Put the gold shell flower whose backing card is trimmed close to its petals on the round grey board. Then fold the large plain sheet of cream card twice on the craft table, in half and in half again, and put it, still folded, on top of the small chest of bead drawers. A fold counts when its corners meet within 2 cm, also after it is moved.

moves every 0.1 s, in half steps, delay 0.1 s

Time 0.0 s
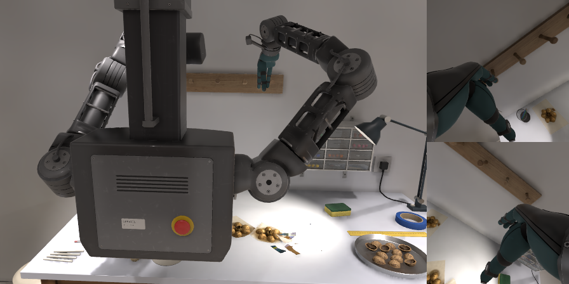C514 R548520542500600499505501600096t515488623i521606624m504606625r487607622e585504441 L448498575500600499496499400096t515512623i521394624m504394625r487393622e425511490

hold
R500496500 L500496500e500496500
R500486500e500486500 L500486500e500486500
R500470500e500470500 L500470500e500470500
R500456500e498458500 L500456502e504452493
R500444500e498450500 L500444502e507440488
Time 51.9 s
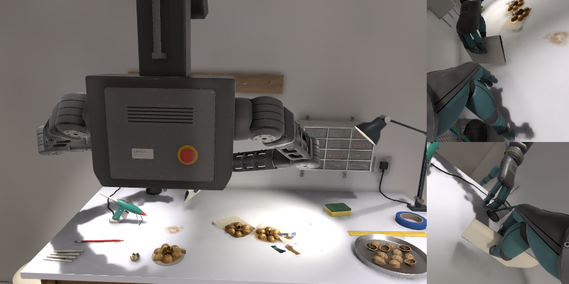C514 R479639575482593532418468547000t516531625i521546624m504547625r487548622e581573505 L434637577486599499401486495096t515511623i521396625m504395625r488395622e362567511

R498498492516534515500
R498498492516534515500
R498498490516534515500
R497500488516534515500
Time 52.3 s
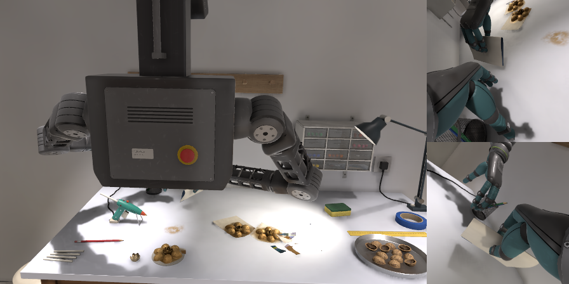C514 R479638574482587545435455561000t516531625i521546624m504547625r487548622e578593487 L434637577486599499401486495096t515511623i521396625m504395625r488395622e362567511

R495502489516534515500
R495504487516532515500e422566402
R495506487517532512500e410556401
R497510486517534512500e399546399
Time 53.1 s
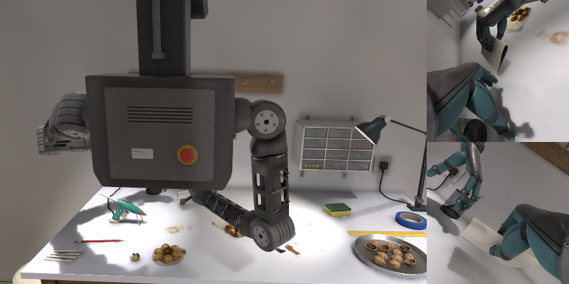C514 R479640569492573568478432570000t516531625i521546624m504547625r487548622e546614450 L434637577486599499401486495096t515511623i521396625m504395625r488395622e362567511

R496514493515534513500e464502496
R495516495515530513500e484502520
R495530505513522509500e497502538
R499546511508512506500e500500541
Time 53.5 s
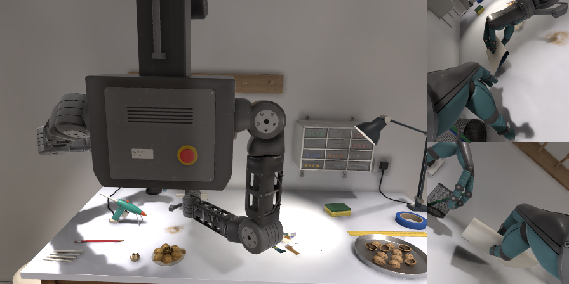C514 R478643568501566575499425566000t516531625i521546624m504547625r487548622e537615447 L434637577486599499401486495096t515511623i521396625m504395625r488395622e362567511

R502550518
R500542518
R501524512
hold
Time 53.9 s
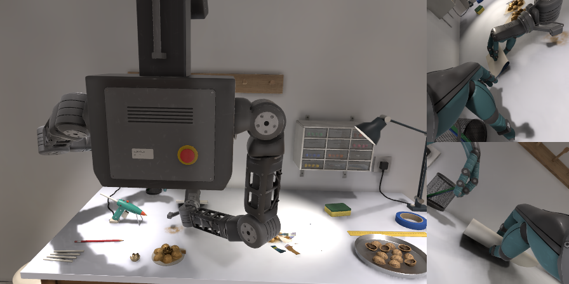C514 R478652571503564577502423564000t516531625i521546624m504547625r487548622e537615454 L434637577486599499401486495096t515511623i521396625m504395625r488395622e362567511

hold
hold
hold
R500488510t499503499i500501500m499500500
R501476520t499495500i501512503m499512502r499510502
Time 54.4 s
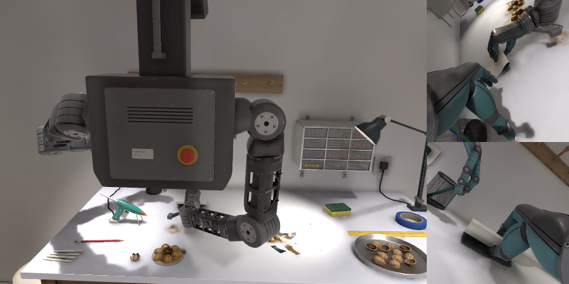C514 R478653571503564577502423564000t516531625i521546624m504547625r487547622e537615455 L434637577486599499401486495096t515511623i521396625m504395625r488395622e362567511

R500468527500502500500t499482501i501534505m499531503r498528502
R501472520t500474500i500539502m500540501r498536501e503498514
R499480494t500477499i500535499m501528499r500531498e518498506
R498488466t500487499m501515497r502517497e525500486
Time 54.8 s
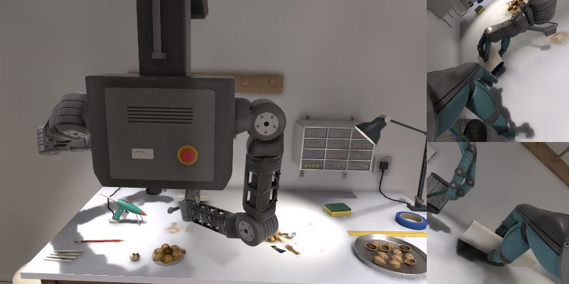C514 R478648575503564577503423564041t515517626i521571629m503573628r485571624e536615457 L434637577486599499401486495096t515511623i521396625m504395625r488395622e362567511

R498490443496500499500m500506498r502508498e526502465
R497486437492500500500t500499500i500502499m500503499e533500465
R498480449480500501500e532498478
R500480467467500502500e524498490
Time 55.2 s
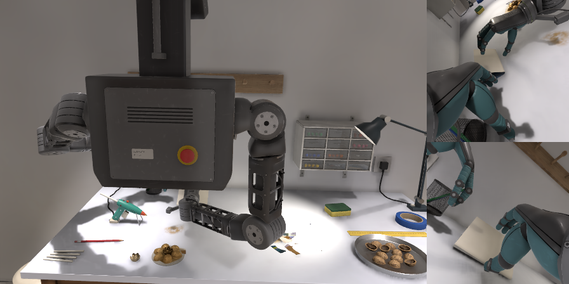C514 R478645566503566575503425566071t515504625i521589626m504589625r487589622e541615452 L434637577486599499401486495096t515511623i521396625m504395625r488395622e362567511

R499476478461500501500e517498504
R497476478461500501500e516498515
R497474478461500501500e517496527
R499476478461500501500e514496532
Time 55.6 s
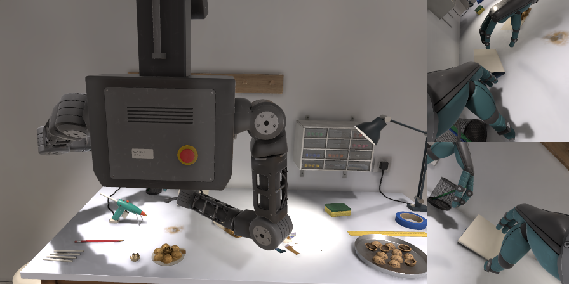C514 R478641560503582557504443582070t515504625i521589625m504589625r487589622e546615453 L434637577486599499401486495096t515511623i521396625m504395625r488395622e362567511

R499476480463500501500e503498528
R497480480466500502500e493500520
R498484484472500503500e492500518
R499488488480500501500e498498519
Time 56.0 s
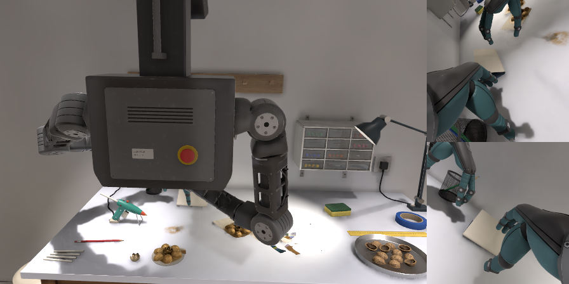C514 R477637555502594535504465594070t515504625i521589625m504589625r487589622e546614458 L434637577486599499401486495096t515511623i521396625m504395625r488395622e362567511

R501494496490500500500
hold
hold
hold
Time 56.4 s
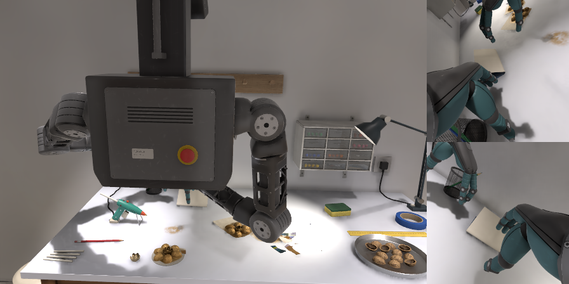C514 R477636553501597526504474596070t515504625i521589625m504589625r487589622e546614460 L434637577486599499401486495096t515511623i521396625m504395625r488395622e362567511

R500500500
R495502503496500499500t500488500i500512500m500513500r500513500e498498515
R483506508488500501500t500486499i500515499m500515500r500514500e495494538
R471512517480502501500i500512499r500513500e478494555
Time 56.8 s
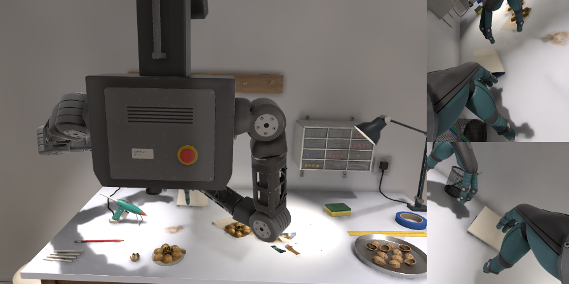C514 R477636553501597524504476597083t515498625i521596626m504596626r487596622e546614461 L434637577486599499401486495096t515511623i521396625m504395625r488395622e362567511

R463516524471502501500
R455520526466502502500e442490558
R451522526464502503500e444482567
R459532525469502501500e458480562
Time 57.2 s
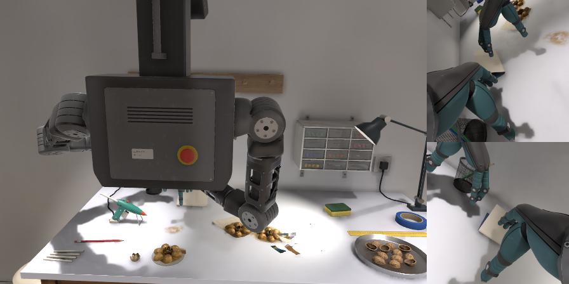C514 R469640556500600504506496600096t515490624i521604625m504604625r487605622e539612472 L434637577486599499401486495096t515511623i521396625m504395625r488395622e362567511

R472548519480502501500e470486538
R486558510490500500500
R495556505496500501500
R499544502
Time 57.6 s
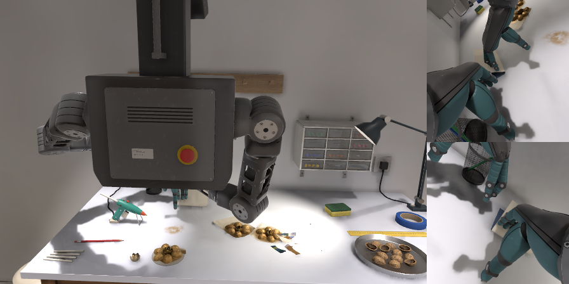C514 R464649559500600491506509599096t515490624i521604625m504604625r487605622e532609480 L434637577486599499401486495096t515511623i521396625m504395625r488395622e362567511

R500532502
R500524500
R502524500
R501526498
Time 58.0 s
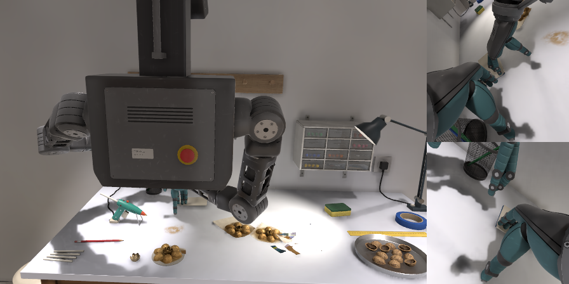C514 R463654560500600492506508600096t515490624i521604625m503603625r487605622e532610480 L434637577486599499401486495096t515511623i521396625m504395625r488395622e362567511

R503530495m501503501
R502532493
Rm502506502
R504524491
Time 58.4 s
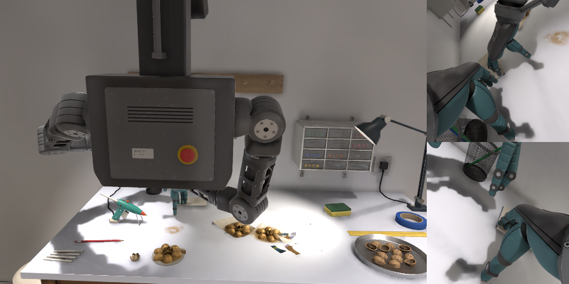C514 R463655561500600496507504600096t515490624i521604625m503601624r487605622e531610479 L434637577486599499401486495096t515511623i521396625m504395625r488395622e362566511

R504514491m503507502
R504504491m503507502
R505494495m503506502
R503482497
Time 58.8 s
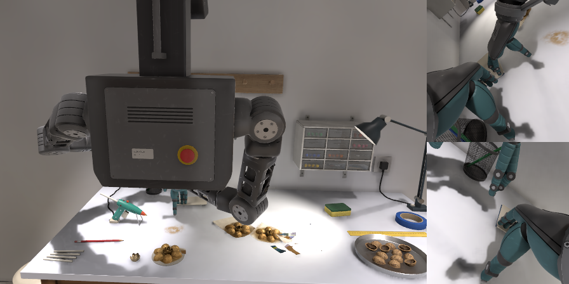C514 R463654560500600495507505600096t515490624i521604625m505606625r487605622e532610479 L434637577486599499401486495096t515511623i521396625m504395625r488395622e362567511

R504468499
R514466499
R535474500m499498500
R551490498m498496499
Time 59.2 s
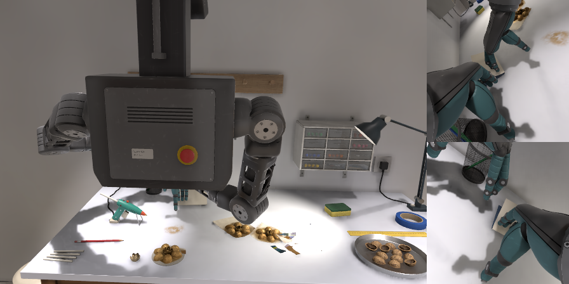C514 R465649560500600492506508599096t515490624i521604625m506609626r487605622e532610480 L434637577486599499401486495096t515511623i521396625m504395625r488395622e362567511

R555502497m498496499e550500496
R542516496e553496506
R524526498e540494511
R506530501 L500500500
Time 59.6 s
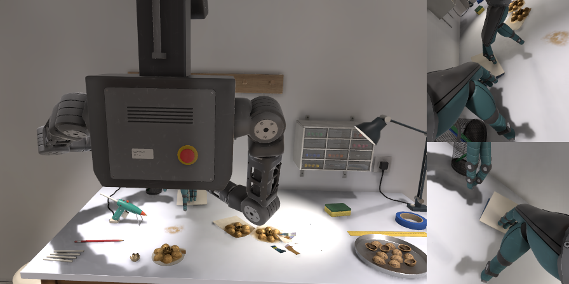C514 R474650559500600491506509599096t515490624i521604625m504605625r487605622e541610479 L434637577486599499401486495096t515511623i521396625m504395625r488395622e362567511

R498526500
R498526499
R500524498
R501526498
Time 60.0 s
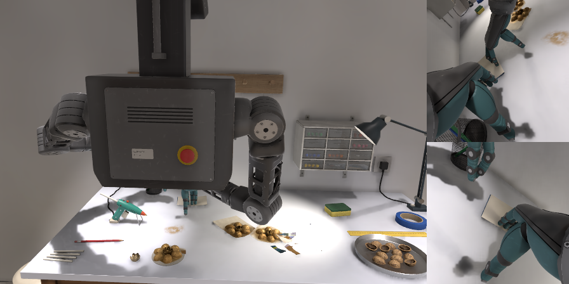C514 R475654560500600492506508600096t515490624i521604625m504604625r487605622e543610479 L434637577486599499401486495096t515511623i521396625m504395625r488395622e362567511

R501530496i500501500
R502532493
Rm501501502r500500499
R504524491
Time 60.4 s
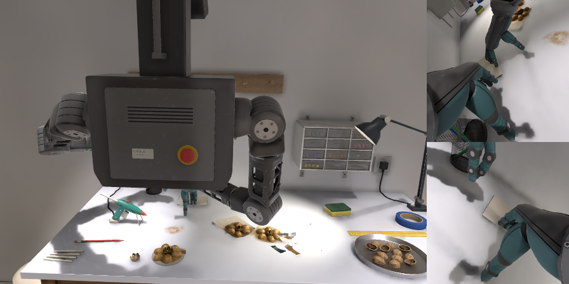C514 R474655560500600496506504600096t515490624i521604625m503604624r487605622e543610478 L434637577486599499401486495096t515511623i521396625m504395625r488395622e362567511

R504514491m502501503
R504504491
R504492493
R503480495
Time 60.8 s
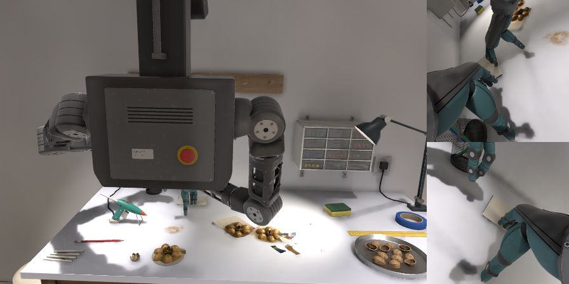C514 R475654560500600495506505600096t515490624i521605624m504606626r487605621e543610478 L434637577486599499401486495096t515511623i521396625m504395625r488395622e362567511

R504466499m500498501r500500501
R515466501m500498500
R537476499m499499499
R554492495
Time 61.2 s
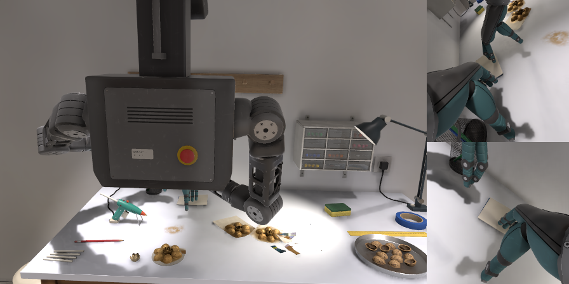C514 R476649559500600492506508599096t515490624i521605625m505604626r487605622e544610479 L434637577486599499401486495096t515511623i521396625m504395625r488395622e362567511

R561502495
R547514497
R527526500
R506532499
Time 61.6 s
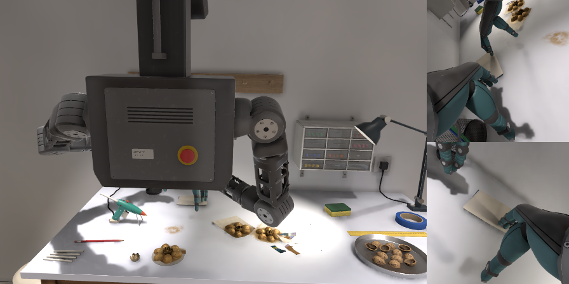C514 R487650558500600491506509599096t515490624i521605625m504604626r487605622e551610476 L434637577486599499401486495096t515511623i521396625m504395625r488395622e362567511

R500530500
R500526500
R500524498
R501524498
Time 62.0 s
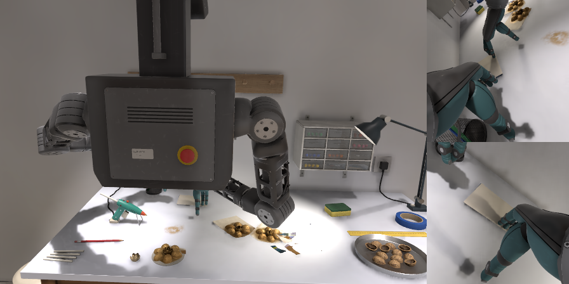C514 R487654559499600492506508600096t515490624i521604625m504604625r487605622e552610475 L434637577486599499401486495096t515511623i521396625m504395625r488395622e362567511

R501530496
R502532493m501502501
hold
R503524489
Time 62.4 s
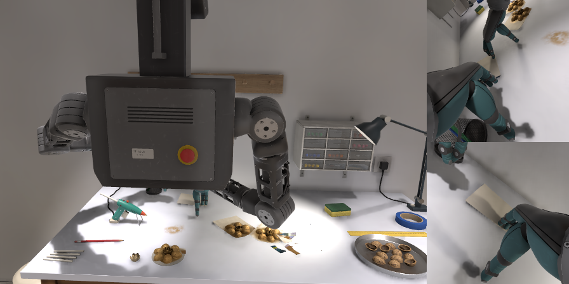C514 R487655560500600496506504600096t515490624i521604625m503603624r487605622e552610474 L434637577486599499401486495096t515511623i521396625m504395625r488395622e362567511

R504514491m501503502
R502502491
R502492493m501502502
R501480496
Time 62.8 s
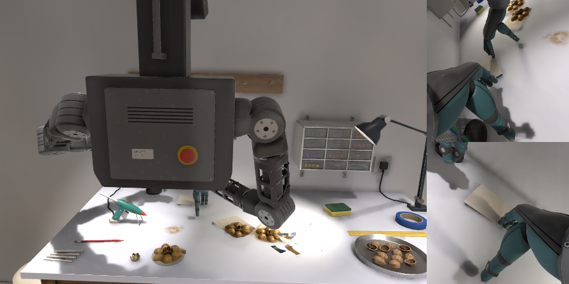C514 R487654558500600494506506600096t515490624i521605624m504607625r487605622e552610474 L434637577486599499401486495096t515511623i521396625m504395625r488395622e362567511

R500466498i500499501m501499501
R500456492m500498500
R499454478
R498460466m499498499
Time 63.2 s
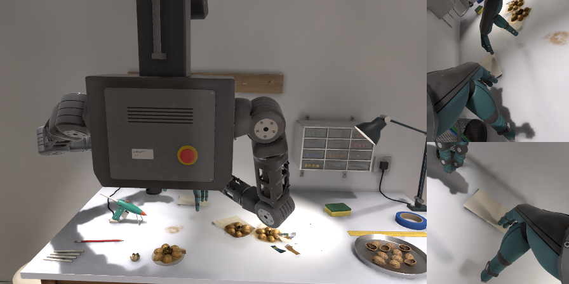C514 R487648557500600492506508599096t515490624i521604625m505606626r487605622e552610475 L434637577486599499401486495096t515511623i521396625m504395625r488395622e362567511

R497468462
R497480472
R499490486
hold
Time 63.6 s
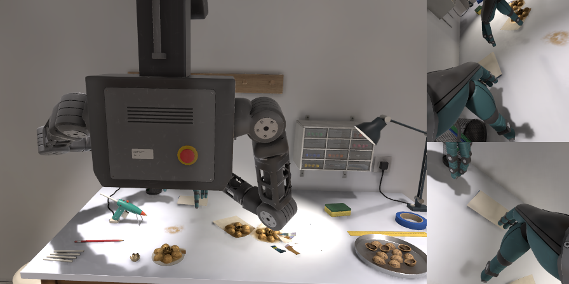C514 R487642551500600491506509599096t515490624i521604625m504604625r487605622e553610472 L434637577486599499401486495096t515511623i521396625m504395625r488395622e362567511

R500500500
hold
R500502502500498500500
R505502505500492500500 L502502501
R511500510500484500500 L505506505500502500500
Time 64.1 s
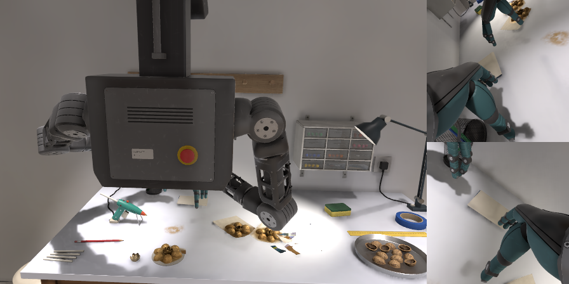C514 R487642551500600491506509599096t515490624i521604625m504604625r487605622e553610472 L434637577486599499401486495096t515511623i521396625m504395625r488395622e362567511

R518502516500476500500 L508508506
R521504519500470498500 L510508506500502500500
R524504523500466498500 L510508506500504500500
R522504523498464500500 L510508506
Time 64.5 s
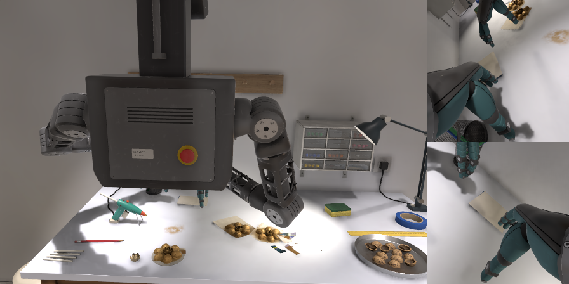C514 R490643554502600491488509599096t515490624i521604625m504604625r487605622e558608473 L436638578486599499401486496096t515511623i521396625m504395625r488395622e363567512

R527504524498462500500 L510510508500504500500
R527504524498462499500 L510510508500504500500
R524504523500462498500 L513512509500504500500
R524504523500462500500 L513512509500504500500
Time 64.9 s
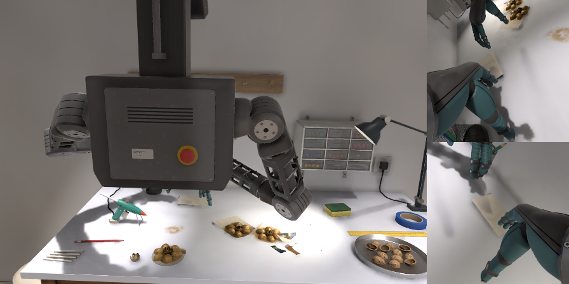C514 R495644559505599491463511592096t515490624i521604625m504604625r487605622e566604477 L438640579486599500401486499096t515511623i521396625m504395625r488395622e366569514

R524506523500462500500 L513512509500506500500
R527504524498462499500 L515514509500506500500
R525504525498462499500 L515514511500506500500
R525504525500462500500 L513514511
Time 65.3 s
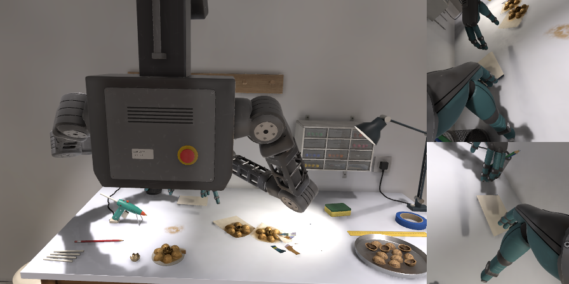C514 R500645563508599492440512579096t515490624i521604625m504604625r487605622e572600482 L441643581486599500401486503096t515511623i521396625m504395625r488395622e370570516

R526506522500462500500 L513514509502506500500
R524504523500462500500 L512514505
R524504523498462499500 L510516506500504500500
R525504525500462498500 L507516504
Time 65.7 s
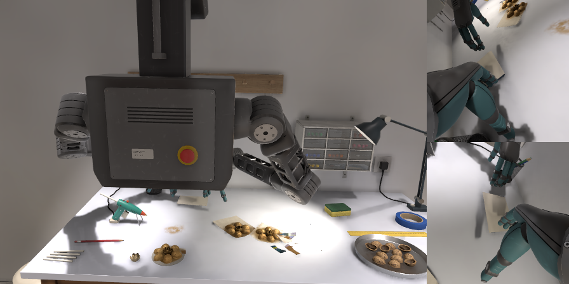C514 R505645568510599494421512561096t515490624i521604625m504604625r487605622e575595486 L443646583487599501401487506096t515511623i521396625m504395625r488395622e374571518

R525504525500460498500 L505516503
R524504523500460500500 L502514501
R524504521498462500500 L502514501
R526504522498462499500 L500514502
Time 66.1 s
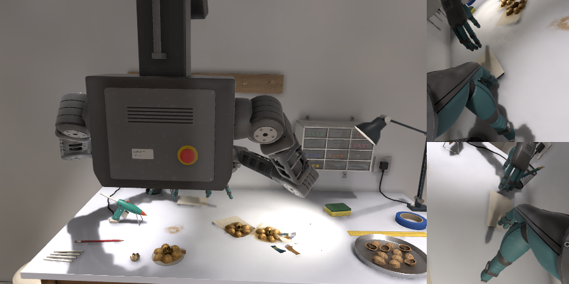C514 R510646573512599496408513537096t515490624i521604625m504604625r487605622e575591492 L444649583486599501401486507096t515511623i521396625m504395625r488395622e377573518

R522504521500462498500 L502512500
R519506518500464498500 L500510500
R516516515500472498500 L502510500
R514526515500480498500 L500510500
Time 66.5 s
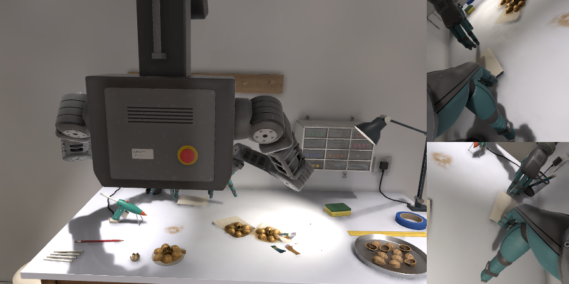C514 R515647577513599498402514513096t515490624i521604625m504604625r487605622e572588498 L444651584486599501401486507096t515511623i521396625m504395625r488395622e378574518

R507534511500490500500 L502506500
R499534504500496500500 L500504500
R498524500
hold
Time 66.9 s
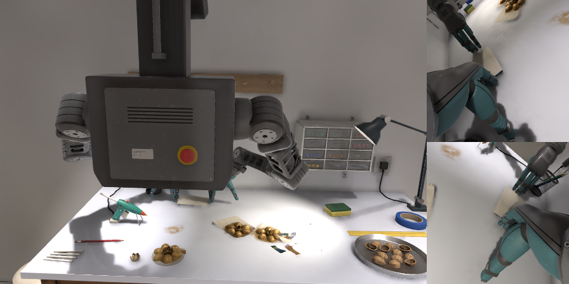C514 R516654579514599499401514506096t515490624i521604625m504604625r487605622e569588501 L444652584487599501401487507096t515511623i521396625m504395625r488395622e379574518

R502504500 L500502500
hold
Lm499500500
Rm499501500 L500502498500500502500
hold
L500504500
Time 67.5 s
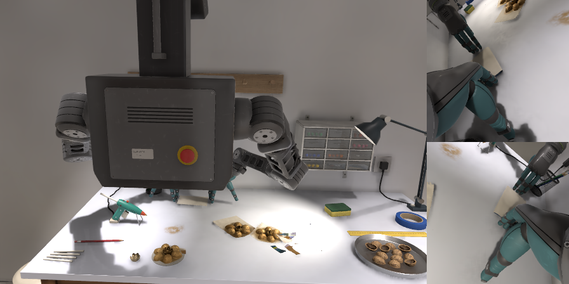C514 R516654579513599499401513506096t515490624i521604625m504604625r487605622e568588501 L444652584487599501401487507096t515511623i521396625m504395625r488395622e379575518

Rm499501501
R496504499 L504504499
R487504499 L512504497m499500500
R479506499 L520504497
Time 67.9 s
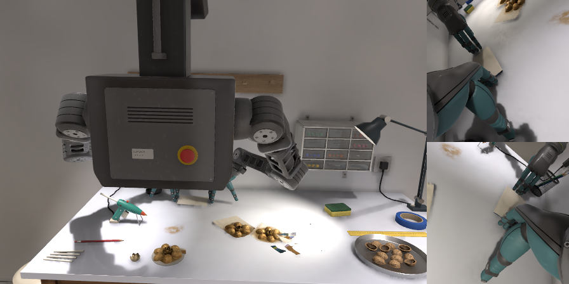C514 R515654579513599499401513506096t515490624i521604625m504603626r487605622e568589501 L445652584487599501401487507096t515511623i521396625m504397625r488395622e379575518

R475506500 L524504496
R473506498m500504500 L526506498m500498500
R473506498 L526506496m500497500
R468508497i500505499 L530506495
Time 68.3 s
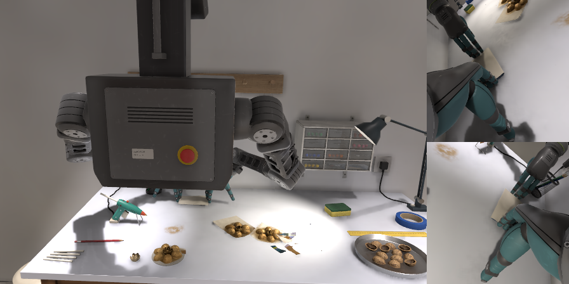C514 R511654580513599500401513507096t515490624i521599626m504602626r487605622e566589502 L449653584486599501401486506096t515511623i521398626m504399625r488397622e381575519

R470508497i500506498m500506499 L529506493i500497499m500495500
R470508497i500506498 L530508495i500497499m500494500r500498500
R470506497m500506499r500501499 L529508493i500496499m500494500
R470506497m500507500 L529508493m500493500r499497499
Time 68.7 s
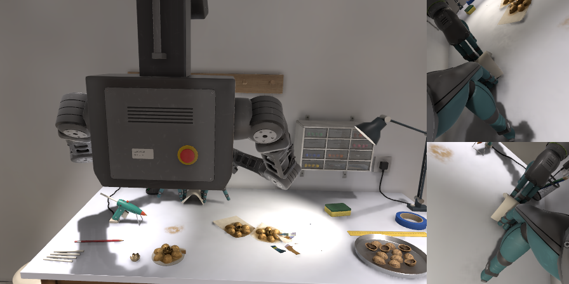C514 R506654580513599500401513507096t515490624i521604625m504602625r487604622e563589503 L454653584487599501401487506096t515511623i521398625m504399625r488397622e384576520

R472506497i500503499 L529508491
R472508497i500502499m500507499 L529508491m501493500
R472508497i500501499 L529508491r500497499
R476508496i500499500 L523508492i500501500m501492499
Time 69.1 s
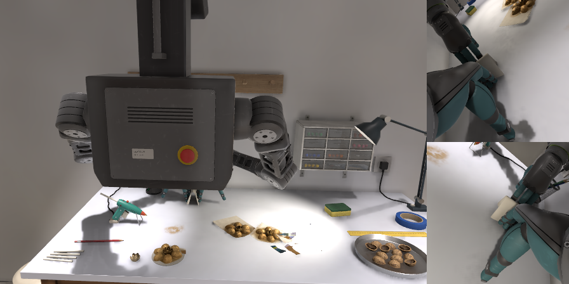C514 R501654580513599500401513507096t515490624i521606624m504604626r487605621e560589504 L459652583487599501401487506096t515511623i521394624m504398626r487396622e387576521

Ri500497501 Lr500497499
Ri500496502 Li500501501
Ri500498501m499506499 Lm500491498r500498500
R494506493i500500501 Lm500490498
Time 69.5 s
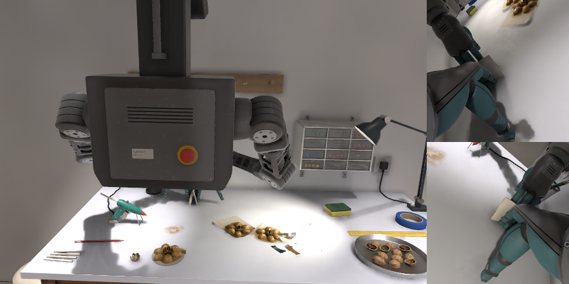C514 R499654581512599500401512507096t515490624i521603625m504605625r487605621e559590505 L461652583488599501401487506096t515511623i521395625m504397626r487394621e389576521

R496504493i500501500 L504506493
R510496491 L490496492r500501500
R527486491 L471484493
R537468493m500502499 L454472497r500502500
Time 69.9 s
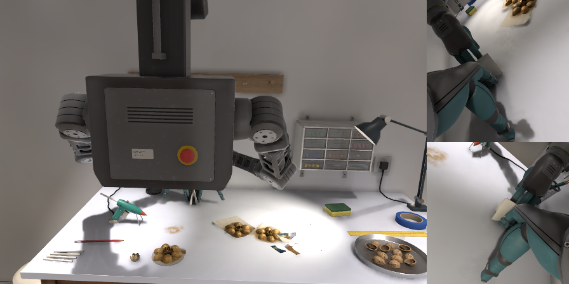C514 R501654580513599499401513507096t515490624i521604625m503608625r487605621e559590504 L459652582487599501401487506096t515511623i521398625m504391625r487394621e388576521

R538452497 L444462506
R533440500m500499500 L440460507m501500500
R529440499m500497500 L439460505m500505501
R526440498m501496501 L439464503m500507501
